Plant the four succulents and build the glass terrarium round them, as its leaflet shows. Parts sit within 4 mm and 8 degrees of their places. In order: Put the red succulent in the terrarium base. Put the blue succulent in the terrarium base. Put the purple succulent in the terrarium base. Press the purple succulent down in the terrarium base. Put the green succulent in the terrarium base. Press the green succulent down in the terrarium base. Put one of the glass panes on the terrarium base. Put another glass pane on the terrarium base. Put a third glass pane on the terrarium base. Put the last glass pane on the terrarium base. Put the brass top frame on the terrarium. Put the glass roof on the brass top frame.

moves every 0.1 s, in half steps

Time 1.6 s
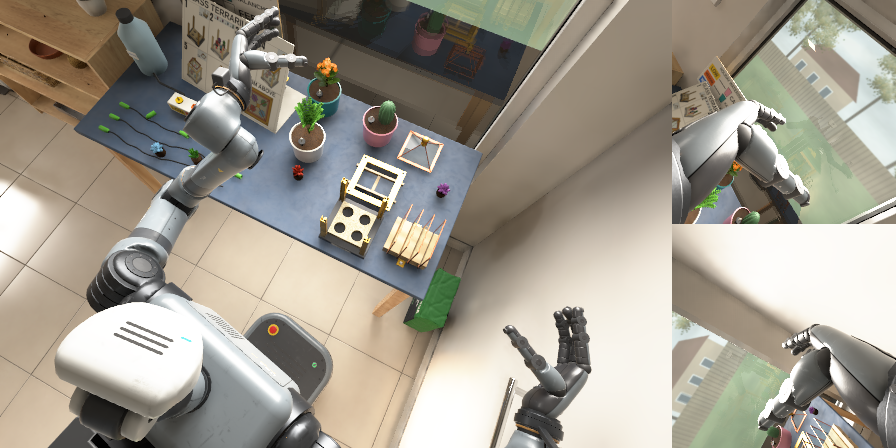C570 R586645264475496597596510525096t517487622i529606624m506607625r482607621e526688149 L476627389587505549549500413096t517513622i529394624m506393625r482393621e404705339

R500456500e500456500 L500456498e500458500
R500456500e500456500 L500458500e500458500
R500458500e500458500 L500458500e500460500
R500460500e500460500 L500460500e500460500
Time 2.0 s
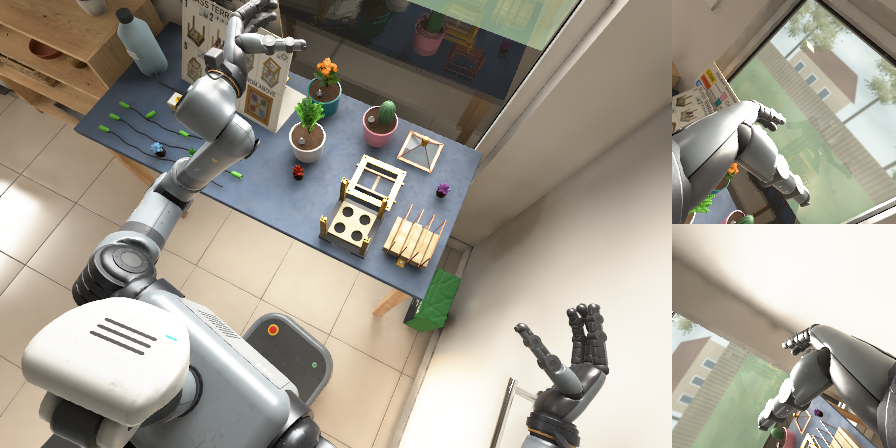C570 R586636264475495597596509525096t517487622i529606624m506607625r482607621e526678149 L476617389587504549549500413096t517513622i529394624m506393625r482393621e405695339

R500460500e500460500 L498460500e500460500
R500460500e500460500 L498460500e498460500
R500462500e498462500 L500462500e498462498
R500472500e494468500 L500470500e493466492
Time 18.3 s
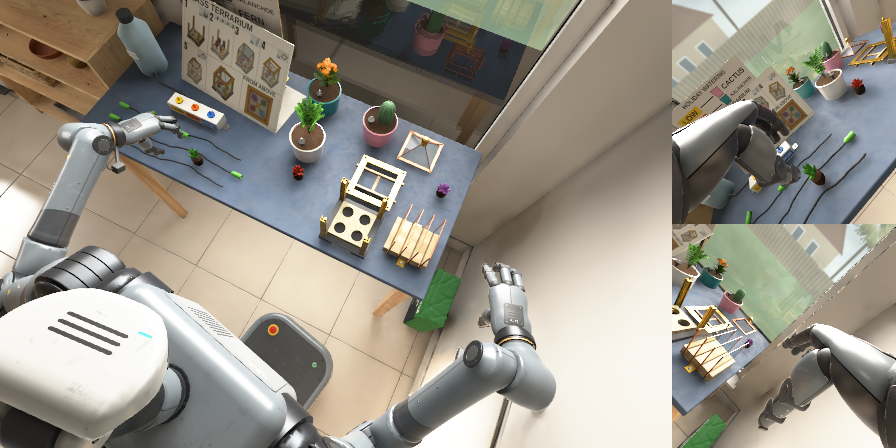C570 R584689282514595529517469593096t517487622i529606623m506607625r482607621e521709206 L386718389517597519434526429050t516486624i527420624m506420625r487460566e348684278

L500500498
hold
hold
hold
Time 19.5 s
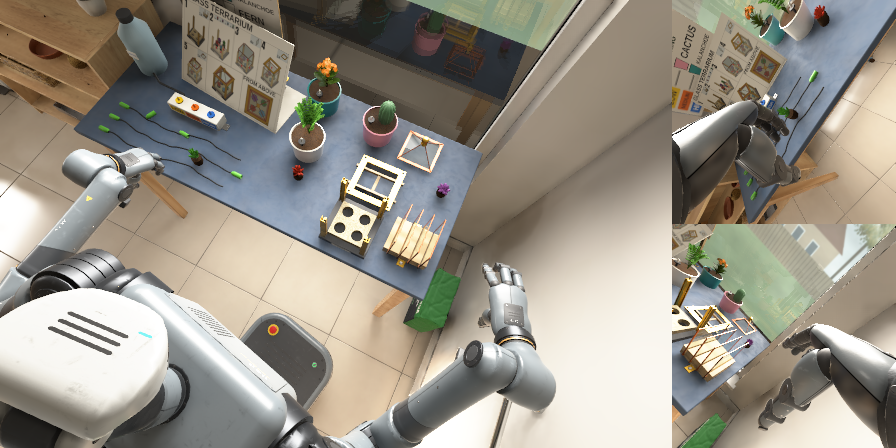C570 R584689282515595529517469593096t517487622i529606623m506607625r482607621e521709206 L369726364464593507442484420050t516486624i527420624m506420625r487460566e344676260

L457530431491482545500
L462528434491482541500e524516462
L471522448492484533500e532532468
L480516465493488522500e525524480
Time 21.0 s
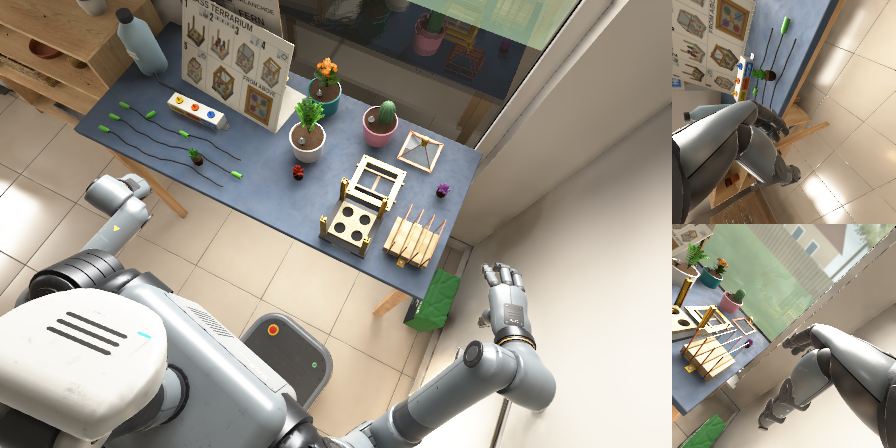C570 R584689282515595529517469593096t517487622i529606623m506607625r482607621e521708206 L360732350438579494462464415050t516486624i527420624m506420625r487460566e350679251

hold
hold
L485490521504486494500
L473480544507472488500
L462472565513458483500
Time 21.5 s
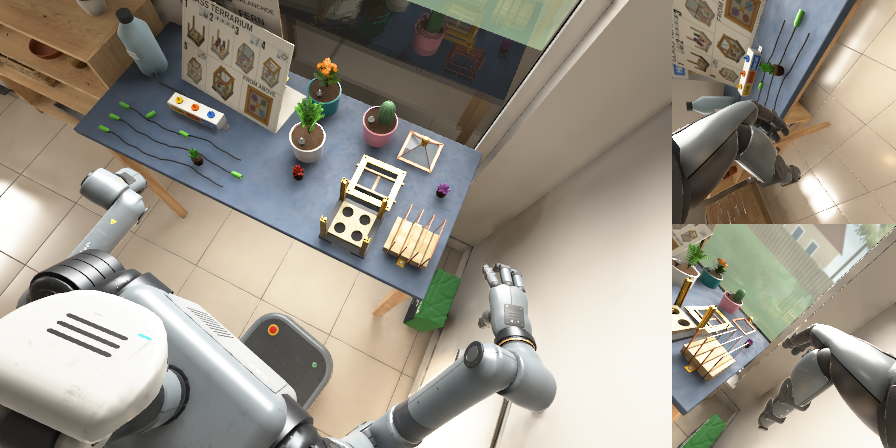C570 R584689282514595529517469593096t517487622i529606623m506607625r482607621e521708206 L357730354443581490469468411050t516486624i527420624m506420625r487460566e351682254

L453468577517450483500
L449464581521444485500
L451462579525444486500
L453464577527444490500
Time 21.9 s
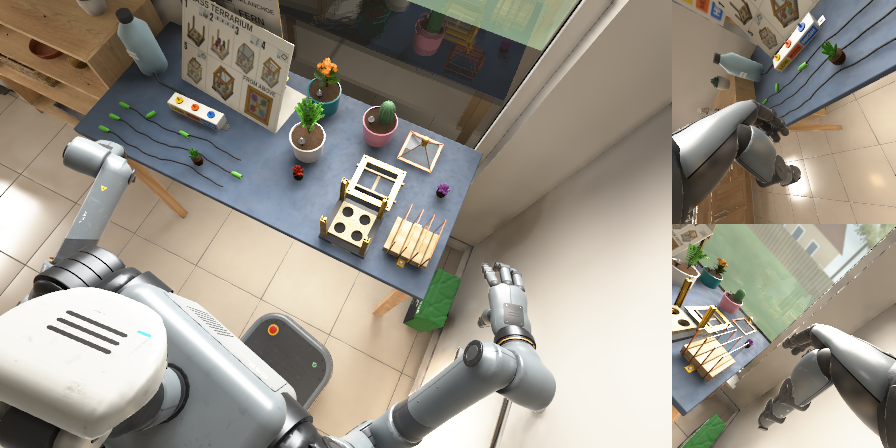C570 R584689282515595529517469593096t517487622i529606623m506607625r482607621e521708206 L347723371459590483504484401050t516486624i527420624m506420625r487460566e355691269

L455466573526446494500
L462472561522456497500
L473480544516470499500
L485488523510484501500
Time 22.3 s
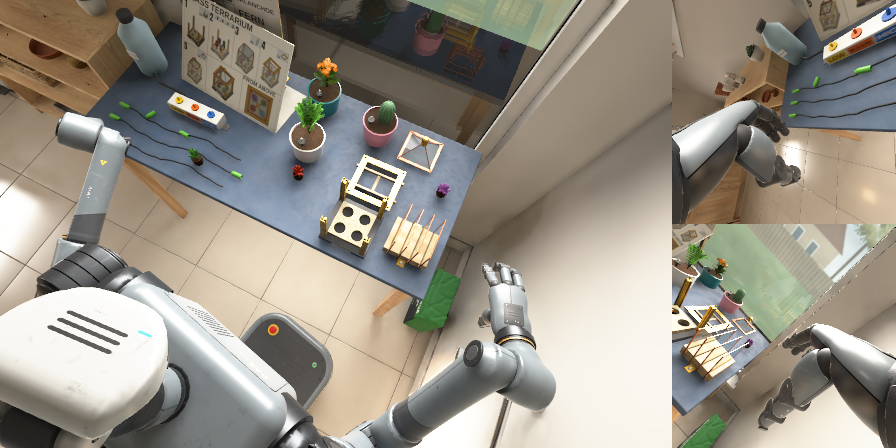C570 R584689282515595529517469593096t517487622i529606623m506607625r482607621e521708206 L339718384468594486536498407050t516486624i527420624m506420625r487460566e359695282

hold
hold
hold
hold
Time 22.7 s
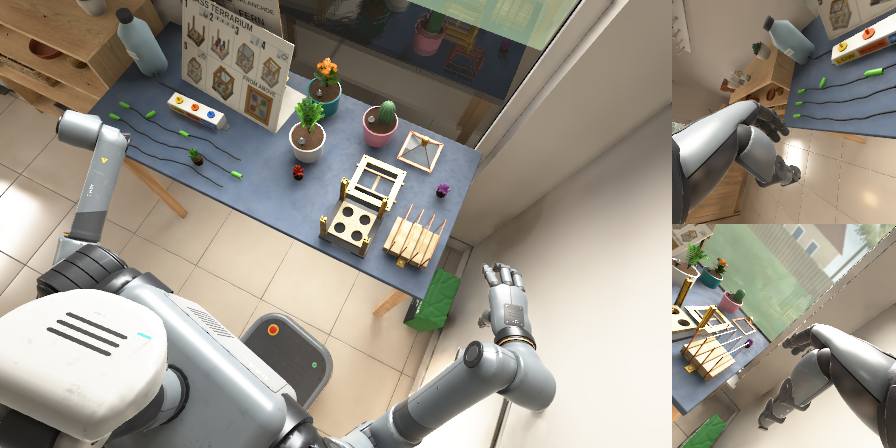C570 R584689282514595529517469593096t517487622i529606623m506607625r482607621e521708206 L339717384468594487538500407050t516486624i527420624m506420625r487460566e360695283

hold
L493514480495514492500
L485526457487530483500
L478538435478544475500
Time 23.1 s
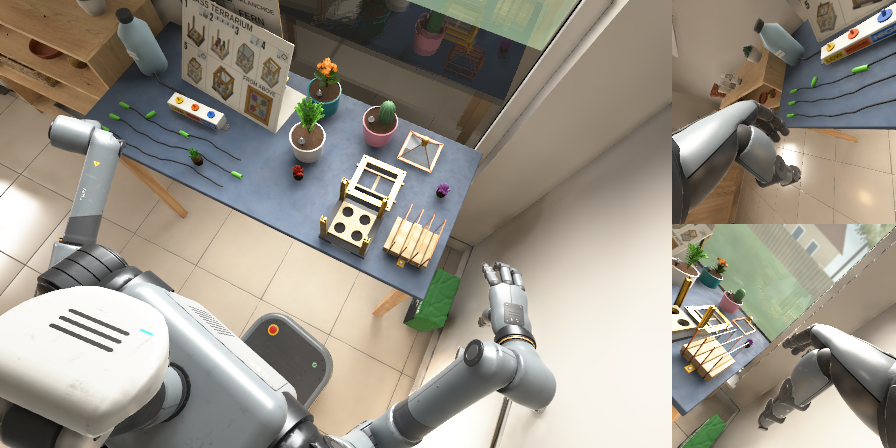C570 R584689283514595529517469593096t517487622i529606623m506607625r482607621e521708206 L338720380472595486528494404050t516486624i527420624m506420625r487460566e358694278

L473544424472554470500
L473550420468562470500
L473550422464564474500
L475550421459566481500
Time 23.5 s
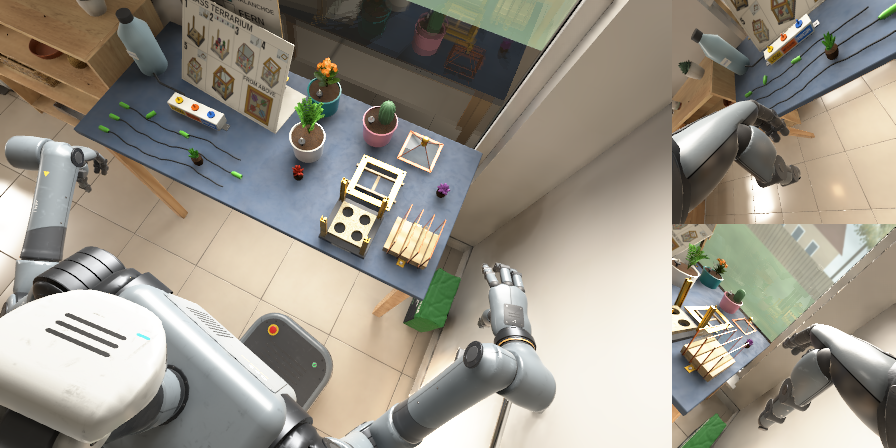C570 R584689282514595529517469593096t517487622i529606623m506607625r482607621e521708206 L332730363481594472482469407050t516486624i527420624m506420625r487460566e351687269

L477550421457568487500
L479552419455570493500
L479552419456570499500
L481552419456572505500
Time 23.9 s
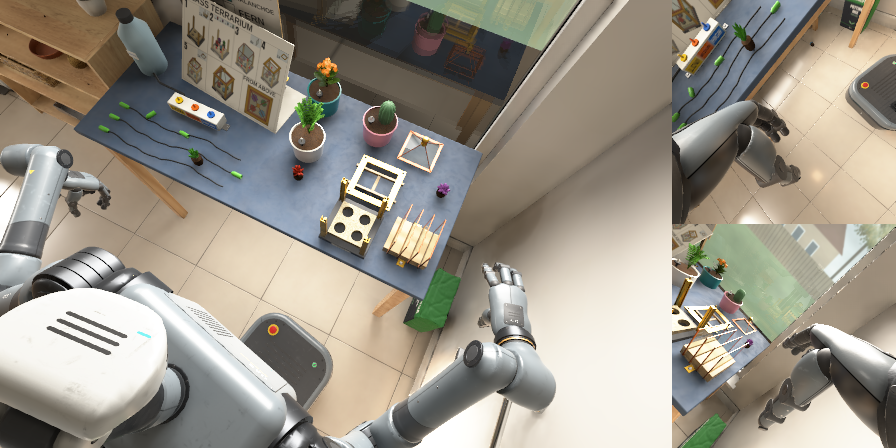C570 R584689282514595529517469593096t517487622i529606623m506607625r482607621e521708206 L327741345467583456439446443050t516486624i527420624m506420625r487460566e345678271

L483550421458570509500
L486540437467556510500
L491526456479540509500
L494512476488522507500
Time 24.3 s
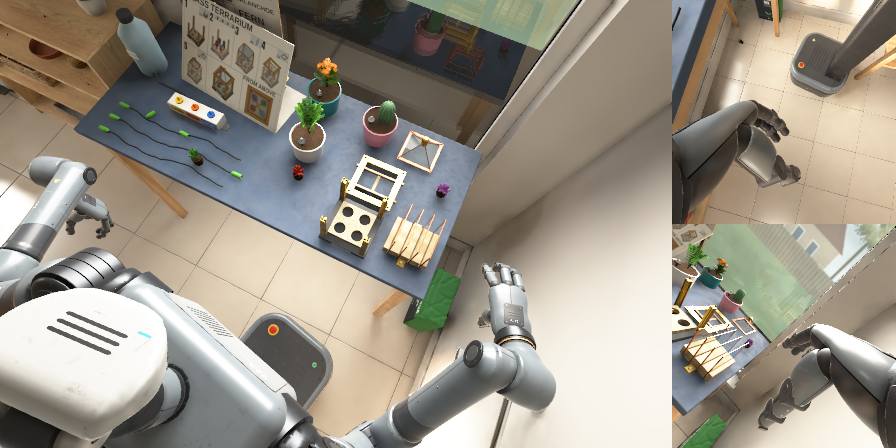C570 R584689282514595529517469593096t517487622i529606623m506607625r482607621e521708206 L323749332443569456428432487050t516486624i527420624m506420625r487460566e342674271

L499504492
hold
hold
hold
R486520493496496500500 L520492505509500489500
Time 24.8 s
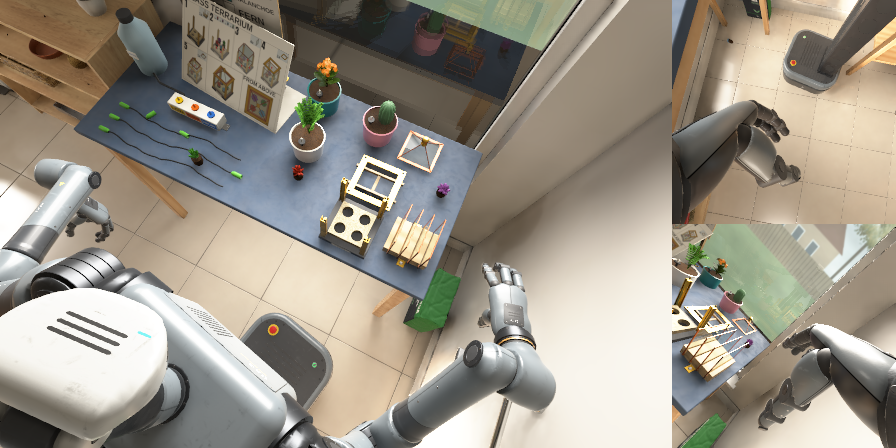C570 R584689282515595529517469593096t517487622i529606623m506607625r482607621e521708206 L323750331441568456428431491050t516486624i527420624m506420625r487460566e342673271

R471542486488490499500 L543484509517502477500
R457558479484484497500 L561474510522506467500
R446568475480480495500e461508460 L573468513527508460500
R442576476478480495500e457506459 L579468517529508456500
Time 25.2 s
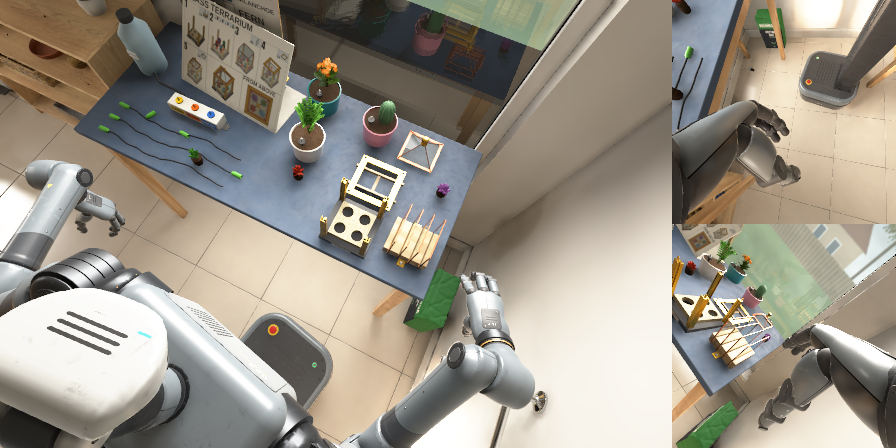C570 R575701278514597519507480598096t517487622i529606623m506607625r482607621e514710199 L336745334457585471414451484050t516486624i527420624m506420625r487460566e343675263

R442576476478480495500e459500455 L579470519527508454500
R442576476478480493500e459496451 L579470519525512452500
R442576476477480491500e459494453 L579470519523514450500
R442576476479480491500 L577472519521514451500
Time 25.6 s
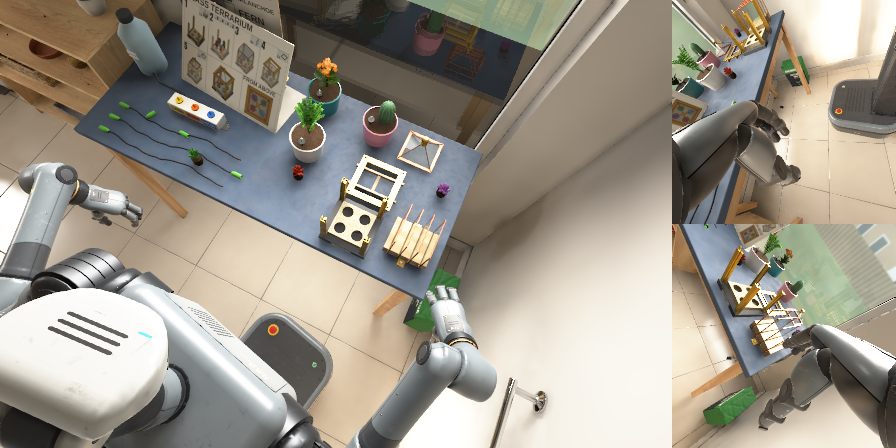C570 R563717272518598505491496600096t517487622i529606623m506607625r482607621e504709189 L354739338487599491402486486050t516486624i527420624m506420625r487460566e348680258

R442578476479482491500 L573474517517514453500
R442578474479482491500 L559478514513512461500
R440576476481482491500 L543484511510508471500
R442576476481482489500 L520492507505504486500
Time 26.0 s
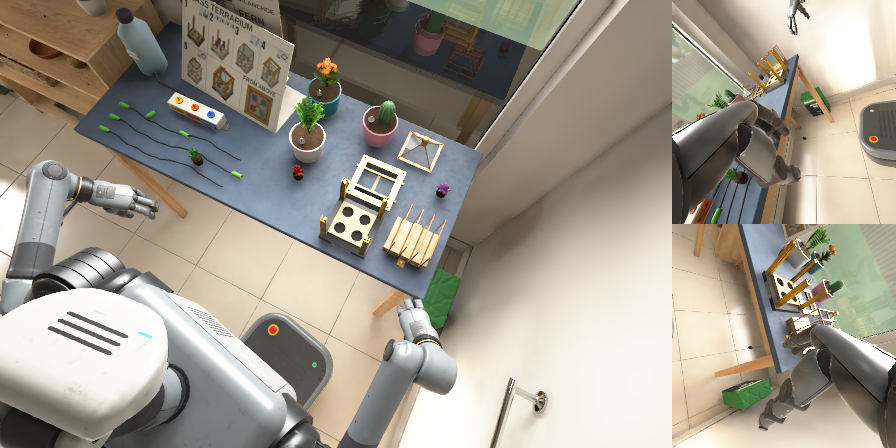C570 R550734267525597493478512597096t517487622i529606623m506607625r482607621e496706179 L368734342515599501401515495050t516486624i527420624m506420625r487460566e351685259

R444574476483482487500 L506500502
R455558479487486491500e470486474
R467540486491490493500 L500500500
R484522493
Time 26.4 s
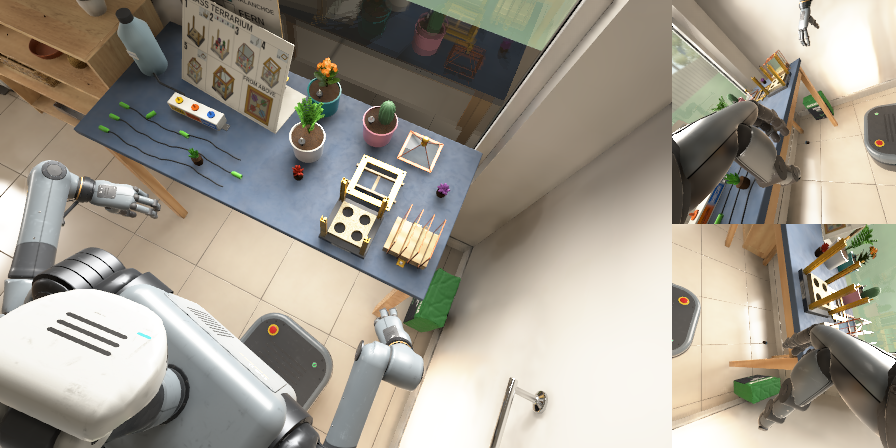C570 R541747262533593487470524592096t517487622i529606623m506607625r482607621e490703172 L369734342517599502402517496050t516486624i527420624m506420625r487460566e352685259

hold
R500500500
hold
hold
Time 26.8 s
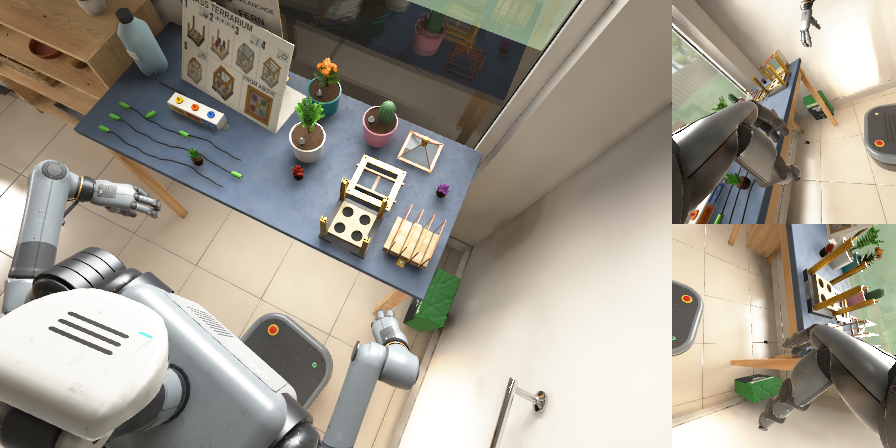C570 R540748262534593486469525592096t517487622i529606623m506607625r482607621e490703172 L369734342517599502402517496050t516486624i527420624m506420625r487460566e352685259

R500502500 L500504500
R500508500498500500500e502510502 L500510500e498506500
R500516500e502518502 L500516500e498516500
R500522502e500526500 L500522500e498524500
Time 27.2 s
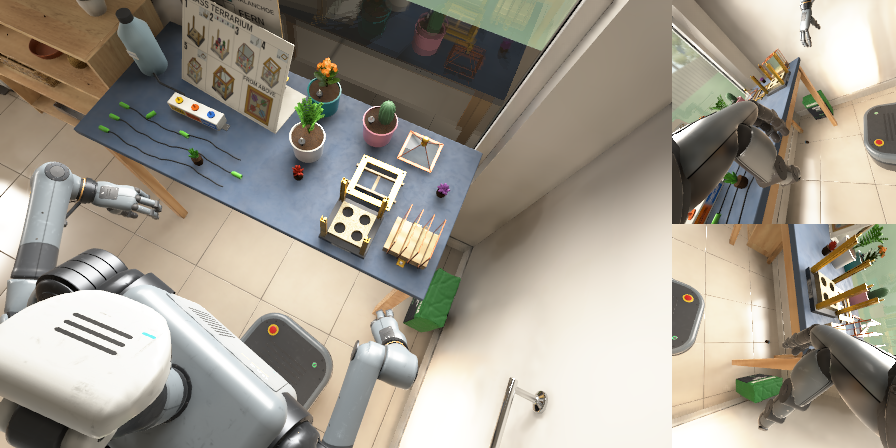C570 R540750262534593486469525592096t517487622i529606623m506607625r482607621e490704172 L369736342517599502402517496050t516486624i527420624m506420625r487460566e351687259

R500528500e500530500 L500528500e500530500
R500534500e500536500 L500534498e500536500
R500540500e500540498 L500540500e500540500
R500546500e500542498 L500546500e500542502
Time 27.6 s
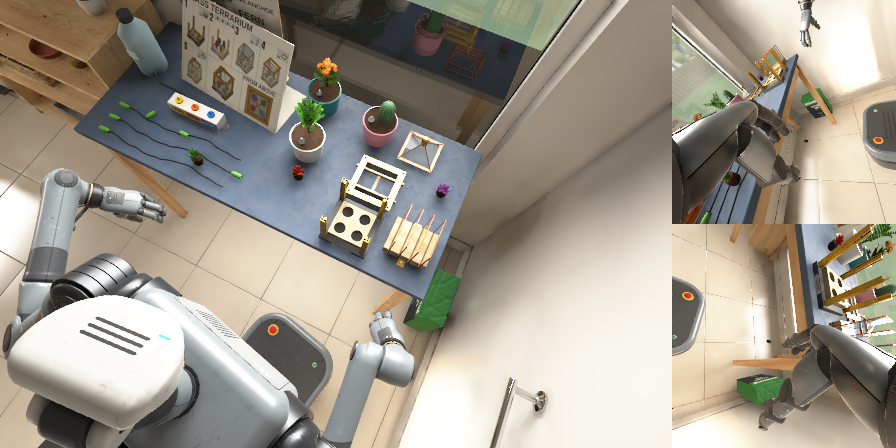C570 R540758262534593486469525592096t517487622i529606623m506607625r482607621e490712172 L369745342517599502402517496050t516486624i527420624m506420625r487460566e351694259

R500552500e498542498 L500552500e502544502
R500550500e498540500 L500548500e502544502
R500544500e498540500 L500544500e500542502
R500540500e500540498 L500540500e500540500
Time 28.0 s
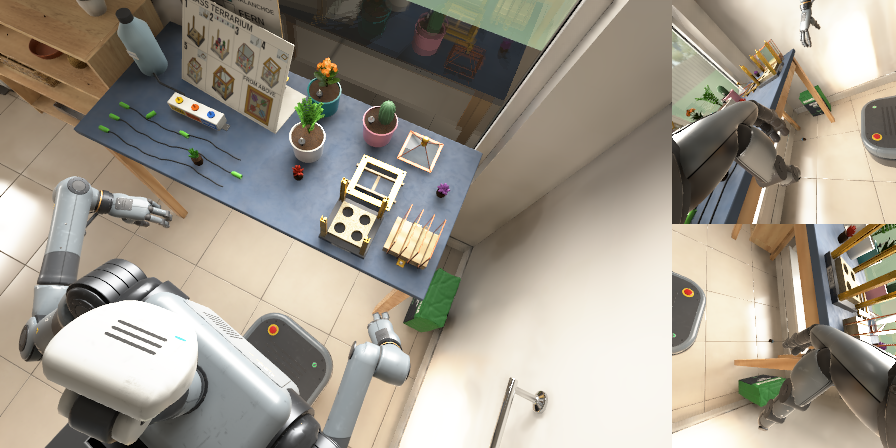C570 R540769262534593486469525592096t517487622i529606623m506607625r482607621e490721172 L369756342517599502402517496050t516486624i527420624m506420625r487460566e352704259

R500540500e500540498 L500538500e498540500
R500540500e500540500 L500538500e500540500
R500538500e500540500 L500538500e500540500
R500540500e500540500 L500540500e500540500
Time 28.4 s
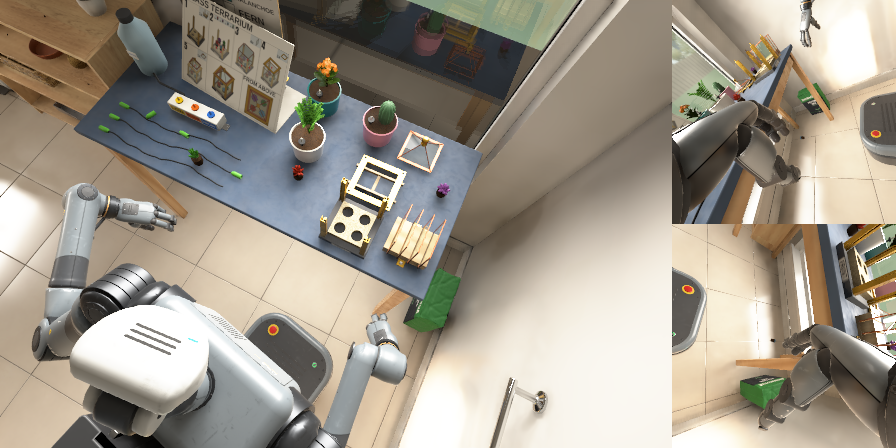C570 R540777262534593486469525592096t517487622i529606623m506607625r482607621e490730172 L369764342517599502402517496050t516486624i527420624m506420625r487460566e352712259

R502540500e500540500 L500540500e498540500
R502538500e500540500 L500538500e498540500
R500540500e500540498 L502540500e500542500
R500542500e498540498 L500540500e500542500
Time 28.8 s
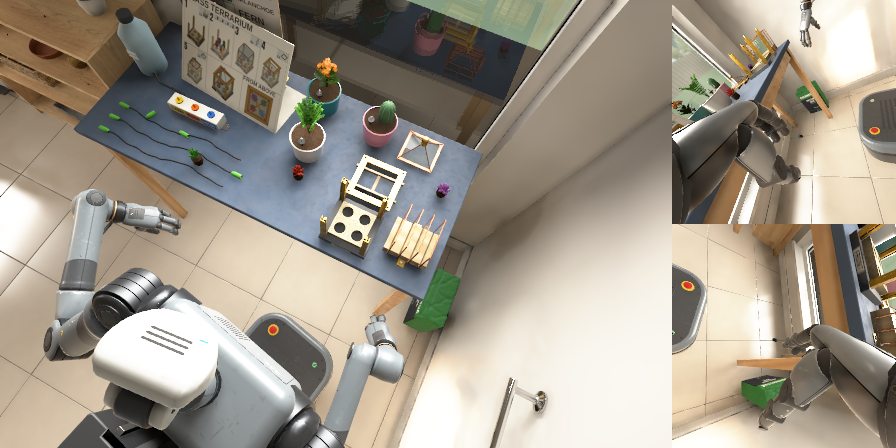C570 R540786262534593486469525592096t517487622i529606623m506607625r482607621e490738172 L369773342517599502402517496050t516486624i527420624m506420625r487460566e352721259

R500540498e498540498 L500540500e500540500
R500538500e500540498 L500540500e500540500
R500538500e500540500 L500540500e500540500
R500540500e500540500 L500538500e500540500
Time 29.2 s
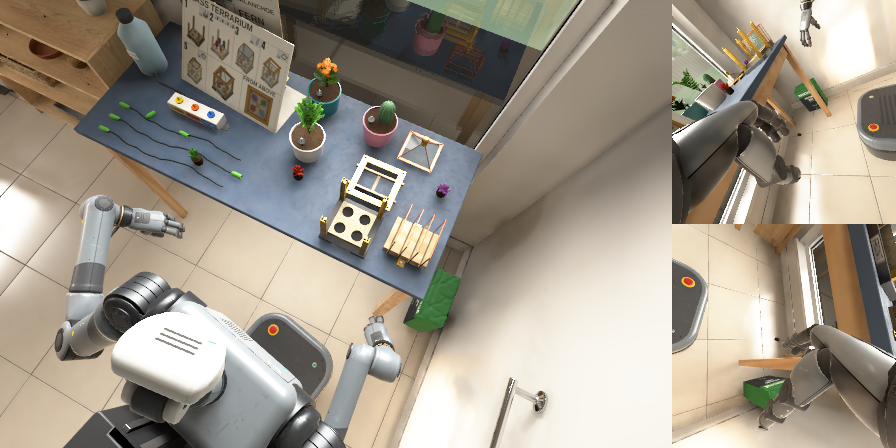C570 R540795262534593486469525592096t517487622i529606623m506607625r482607621e490747172 L369781342517599502402517496050t516486624i527420624m506420625r487460566e352730259

R500540500e500540500 L500538500e500540500
R500540500e500540500 L500540500e500540500
R500540500e500540500 L500540500e500540500
R500540500e500540500 L500540500e500540500
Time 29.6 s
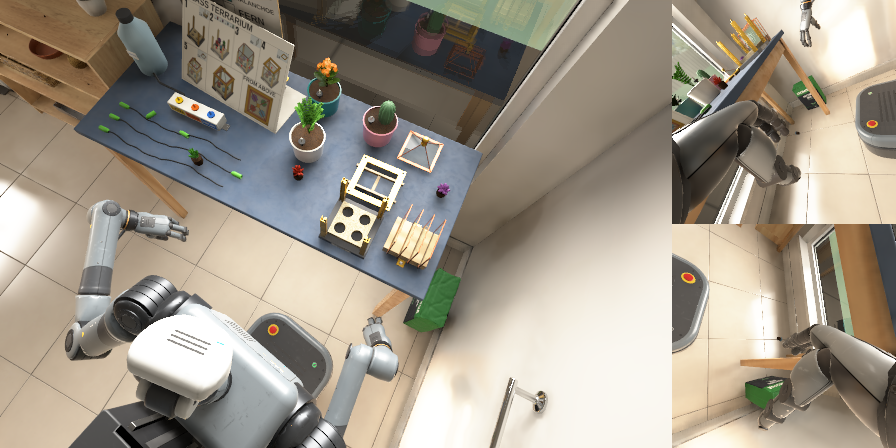C570 R540804262534593486469525592096t517487622i529606623m506607625r482607621e490756172 L369790342517599502402517496050t516486624i527420624m506420625r487460566e352738259

R500538500e500540500 L500538500e498540500
R500542500e500540500 L500542500e500540500
R500542500e500540500 L500542500e500540500
R500540500e500540500 L502540500e500540500
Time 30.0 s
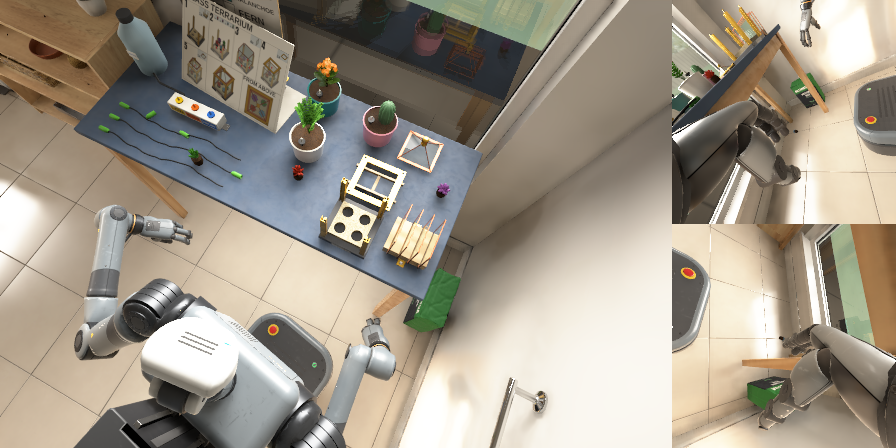C570 R540813262534593486469525592096t517487622i529606623m506607625r482607621e490764172 L369799342517599502402517496050t516486624i527420624m506420625r487460566e352747259

R500536500e500540500 L500536500e500540500
R500540500e500540500 L500538498e500540500
R500540500e500540500 L500538498e500540500
R500540500e500540500 L500540500e500540500
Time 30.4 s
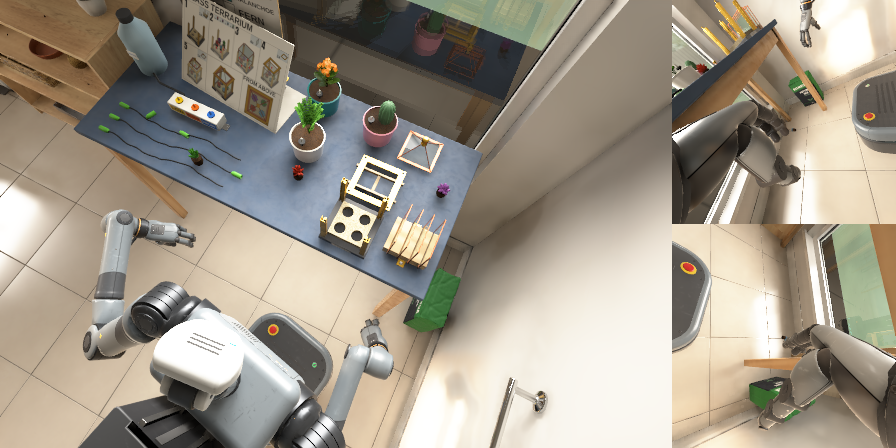C570 R540821262534593486469525592096t517487622i529606623m506607625r482607621e490773172 L369807342517599502402517496050t516486624i527420624m506420625r487460566e352756259

R500540500e500540500 L500540500e500540502
R500540500e500540500 L500540500e500540502
R500538500e500540500 L500540500e498540502
R500540500e500540500 L500540500e498540502
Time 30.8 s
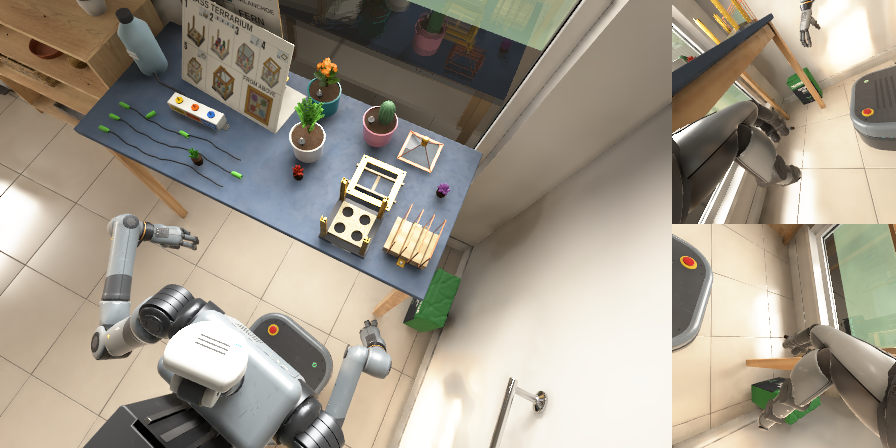C570 R540830262534593486469525592096t517487622i529606623m506607625r482607621e490782172 L369816342517599502402517496050t516486624i527420624m506420625r487460566e352764259

R500540500e500540500 L500540500e500540500
R500540500e500540500 L500540500e500540500
R500538500e500540500 L500538500e500540500
R500540500e500540500 L500540500e500540500
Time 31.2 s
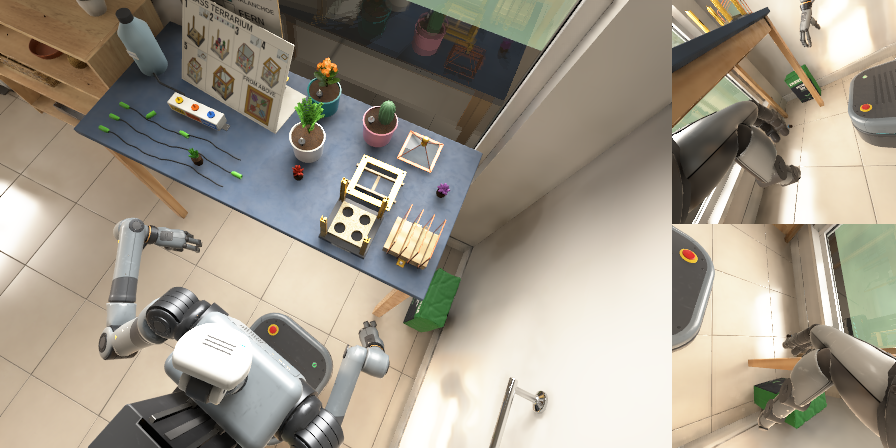C570 R540838262534593486469525592096t517487622i529606623m506607625r482607621e490790172 L369825342517599502402517496050t516486624i527420624m506420625r487460566e352773259

R500540500e500540500 L500540500e500540500
R500538500e500540500 L500536500e498540500
R500530500e500540500 L500530500e498538500
R500524500e500536500 L500524500e498534500
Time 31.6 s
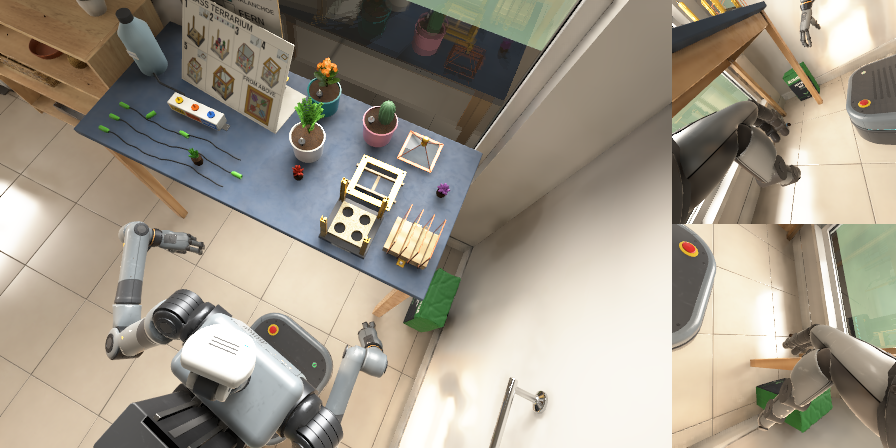C570 R540846262534593486469525592096t517487622i529606623m506607625r482607621e490799172 L369832342517599502402517496050t516486624i527420624m506420625r487460566e352782259

R500518500e500524500 L500518500e498524500
R500512500e500512500 L500512500e500512500
Re500504500
hold
hold
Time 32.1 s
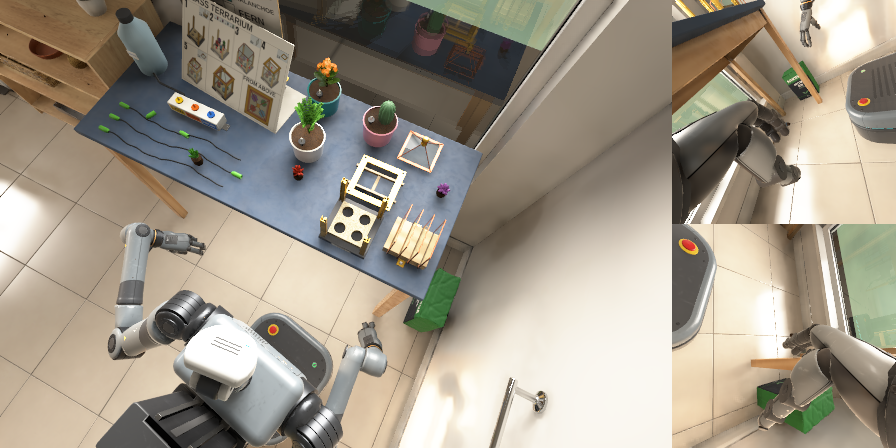C570 R540848262534593486469525592096t517487622i529606623m506607625r482607621e490803172 L369834342517599502402517496050t516486624i527420624m506420625r487460566e351785259

hold
R500504500 L500506500
R500510500e500510498 L500510500e500510500
R500518500e500518498 L500516500e498518500
R500524500e500524500 L500522500e498524500
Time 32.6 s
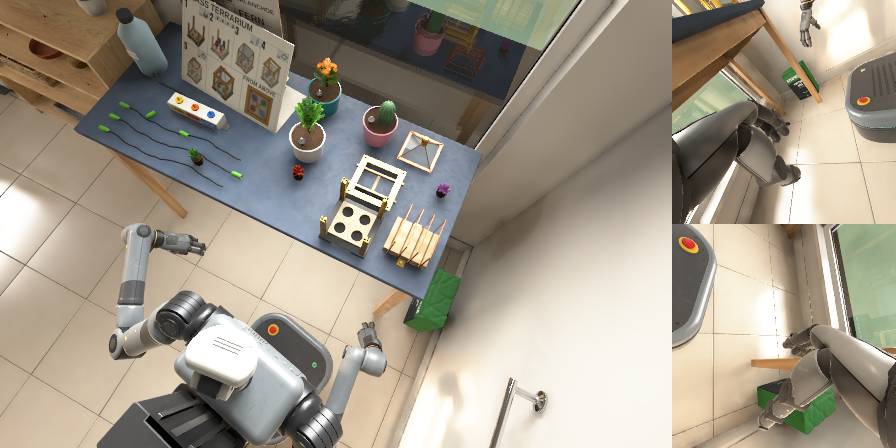C570 R540850262534593486469525592096t517487622i529606623m506607625r482607621e490805172 L369836342517599502402517496050t516486624i527420624m506420625r487460566e351787259

R500528500e500530500 L500530500e500530500
R500536500e500536500 L502536500e500536500
R500542500e500540500 L502542500e500540500
R500548500e498540500 L500548498e500542502
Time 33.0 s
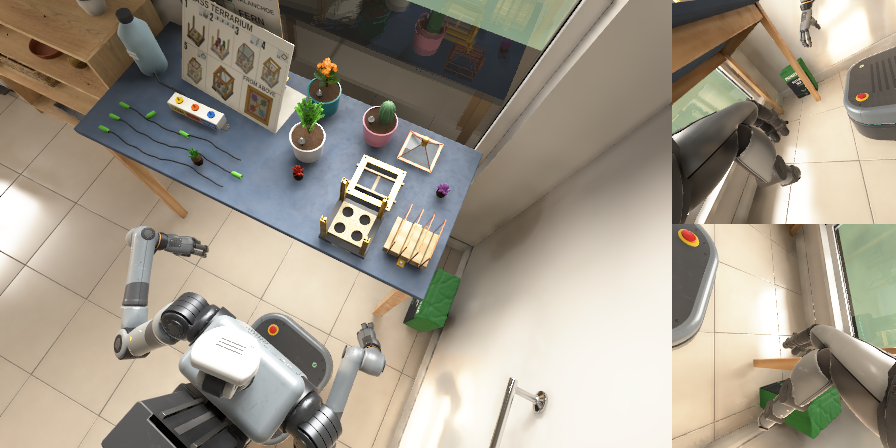C570 R540857262534593486469525592096t517487622i529606623m506607625r482607621e490812172 L369844342517599502402517496050t516486624i527420624m506420625r487460566e351794259

R500550500e498540498 L498550500e502544502
R500546500e500540498 L500546500e502544502
R502544500e500540498 L500544500e500542502
R502542500e498540500 L500540500e500540500
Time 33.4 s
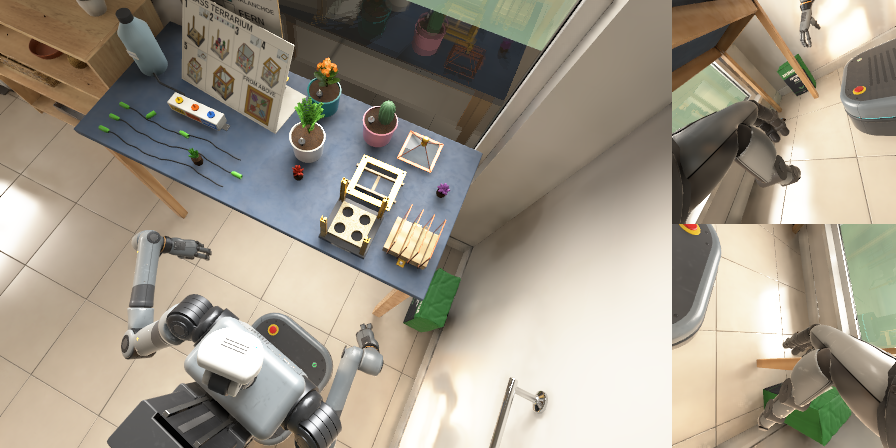C570 R540868262534593486469525592096t517487622i529606623m506607625r482607621e490821172 L369854342517599502402517496050t516486624i527420624m506420625r487460566e352804259

R500538500e498540500 L500536500e498538500
R500538500e500540498 L500538500e498540500
R500540500e500540498 L500540500e500542502
R500540500e500540500 L500540500e500542502
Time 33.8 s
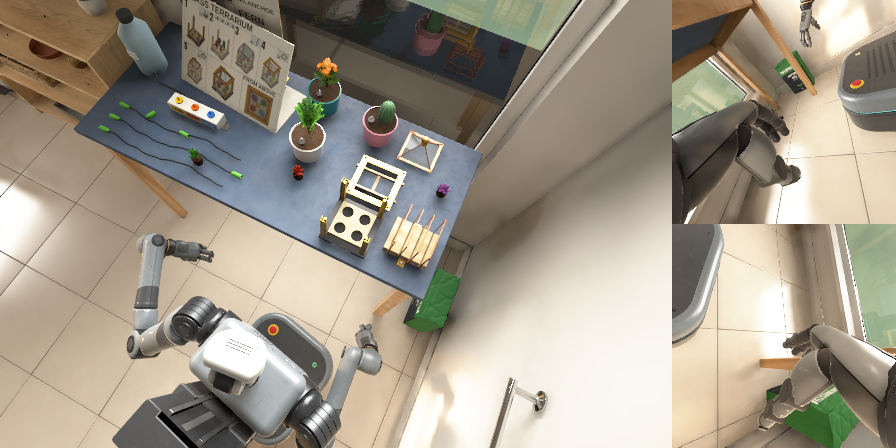C570 R540876262534593486469525592096t517487622i529606623m506607625r482607621e490829172 L369863342517599502402517496050t516486624i527420624m506420625r487460566e352812259

R500540500e500540500 L500542500e500540500
R500540500e500540500 L500540500e498540500
R500540500e500540500 L500538500e498540500
R500542500e500540498 L500540500e500542500
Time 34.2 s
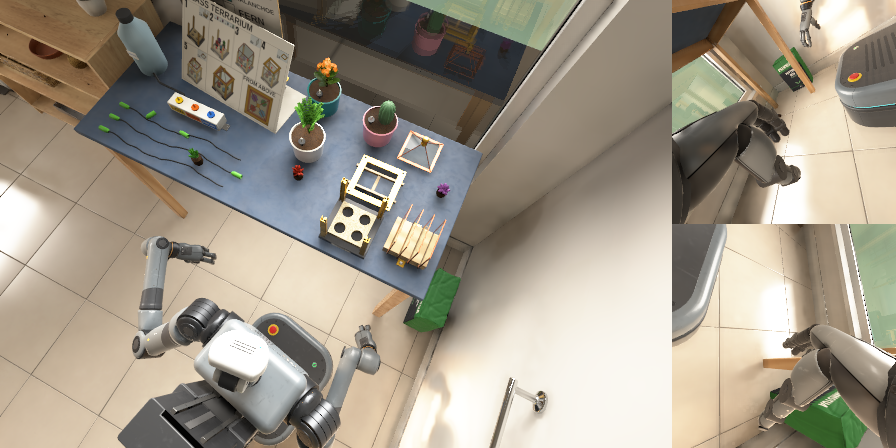C570 R540885262534593486469525592096t517487622i529606623m506607625r482607621e490838172 L369871342517599502402517496050t516486624i527420624m506420625r487460566e352821259

R500542500e500540498 L500542500e500542500
R500540500e498542500 L500542500e500542500
R500538500e498542500 L500540500e500540500
R500538500e500540500 L500538500e500540500
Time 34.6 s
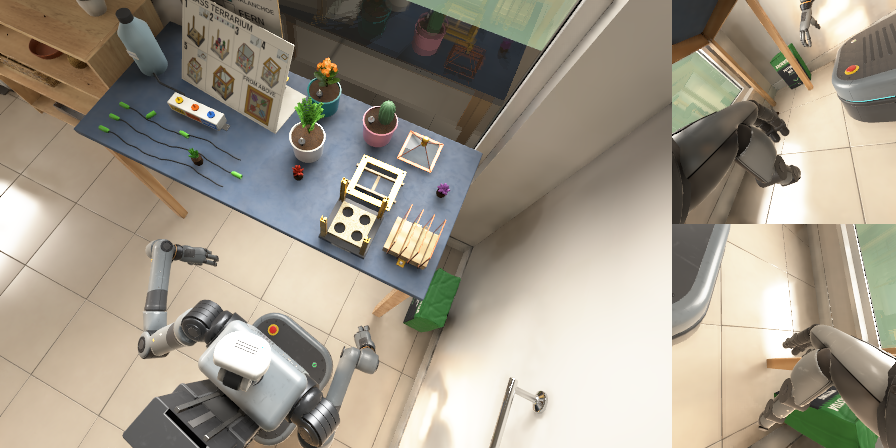C570 R540894262534593486469525592096t517487622i529606623m506607625r482607621e490847172 L369880342517599502402517496050t516486624i527420624m506420625r487460566e352830259

R500540500e500540498 L500538500e500540500
R500540500e500540498 L500540500e500540500
R500540500e500540500 L500540500e500540500
R500540500e500540500 L500538500e500540500
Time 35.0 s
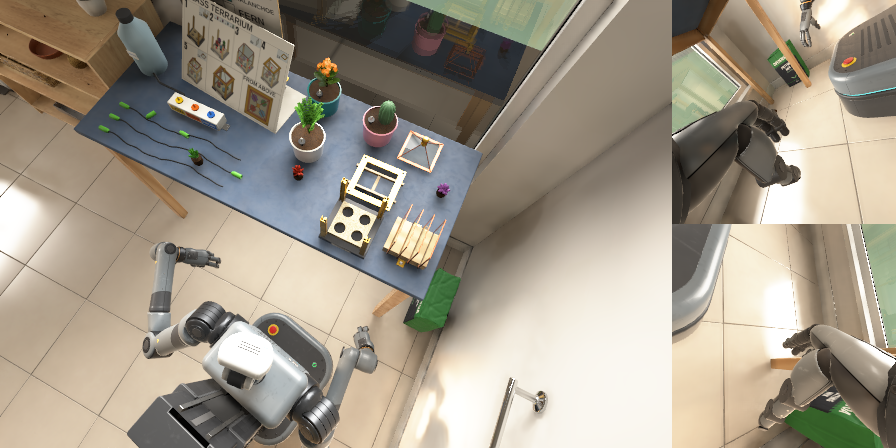C570 R540902262534593486469525592096t517487622i529606623m506607625r482607621e490856172 L369889342517599502402517496050t516486624i527420624m506420625r487460566e352839259

R500542500e500540500 L500542500e500540500
R500542500e500540498 L500542500e500540500
R500540500e500540500 L500540500e500540500
R500538500e498540500 L500536500e500540500
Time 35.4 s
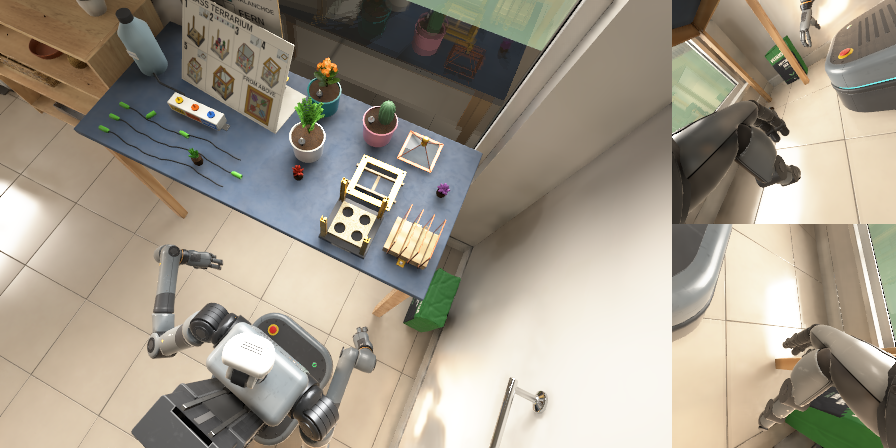C570 R540911262534593486469525592096t517487622i529606623m506607625r482607621e490864172 L369898342517599502402517496050t516486624i527420624m506420625r487460566e352847259

R500540500e498540500 L500540500e500540500
R500538500e500540498 L500540500e500540500
R500540500e500540498 L500540500e500540500
R500540500e500540500 L500540500e500540500
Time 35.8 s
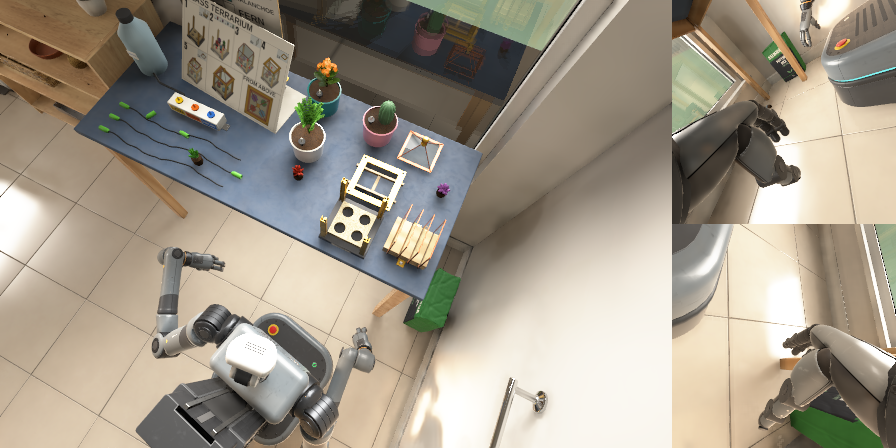C570 R540920262534593486469525592096t517487622i529606623m506607625r482607621e490873172 L369906342517599502402517496050t516486624i527420624m506420625r487460566e352856259

R500540500e500540500 L500540500e500540500
R500538500e500540500 L500538500e500540500
R500540500e500540500 L500540500e500540500
R500540500e500540500 L502540500e500540500
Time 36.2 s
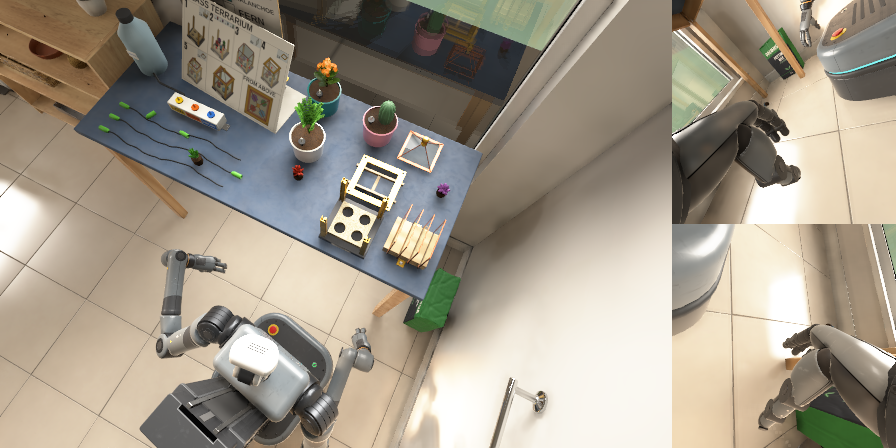C570 R540929262534593486469525592096t517487622i529606623m506607625r482607621e490882172 L369915342517599502402517496050t516486624i527420624m506420625r487460566e352865259

R500540500e500540500 L500538500e500540500
R500540500e500540500 L500538498e500540500
R500540500e500540500 L500540500e500540500
R500538500e500540500 L500540500e498540502
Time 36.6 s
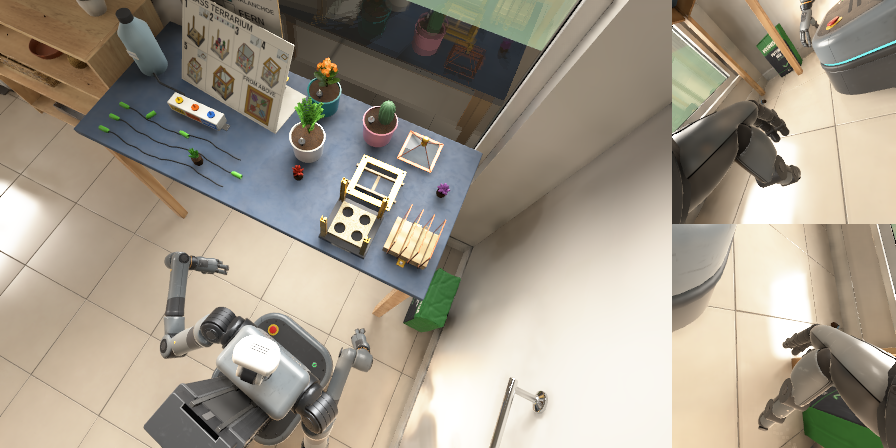C570 R540936262534593486469525592096t517487622i529606623m506607625r482607621e490891172 L369923342517599502402517496050t516486624i527420624m506420625r487460566e352873259

R500536500e500540500 L500536500e498540500
R500530500e500540500 L500530500e498538500
R500524500e500534500 L500524500e498532500
R500516500e500522500 L500518500e498520500
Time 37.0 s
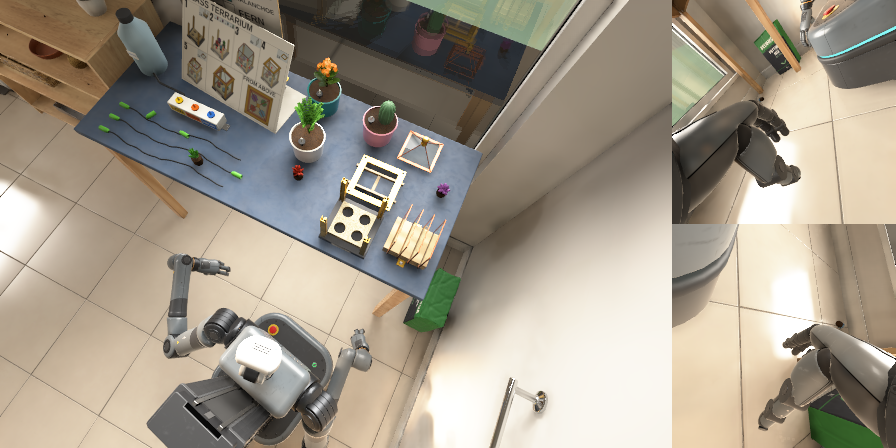C570 R540944262534593486469525592096t517487622i529606623m506607625r482607621e490899172 L369930342517599502402517496050t516486624i527420624m506420625r487460566e351881259

R500510500e500510500 L500510500e500510500
hold
hold
hold
hold
